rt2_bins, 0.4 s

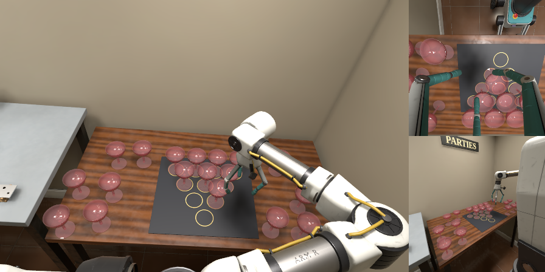R 482 -400 940, 0 0 -100, 50 86 1, 87, tips 0 -50 199, 43 25 200, -43 25 200. Base. Camera -76 -215 1733, 71 -4 -70, 1 -100 7

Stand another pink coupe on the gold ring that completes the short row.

0 96 67 109 128 128 128 128 128 128 128 128 128 128 128 128 128 128 128 128
